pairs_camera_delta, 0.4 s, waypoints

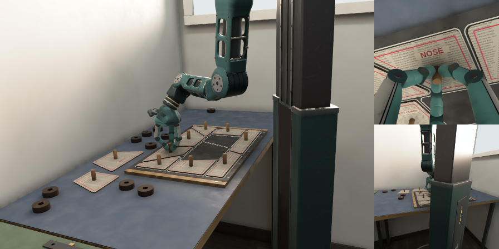R -65 83 1303, 5 96 29, 94 -14 32, 7, tips 0 -11 151, 11 6 151, -11 6 150. Base. Camera 1287, -6 -96 -27

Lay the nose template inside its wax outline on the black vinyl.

position x=+0 y=+1 z=+0 grip=+2 thumb thumb_x=+0 thumb_y=-1 thumb_z=+0 index index_x=+1 index_y=+0 index_z=+0 middle middle_x=-1 middle_y=+0 middle_z=+0 | base forward=+0 left=+0 turn_left=+0.0
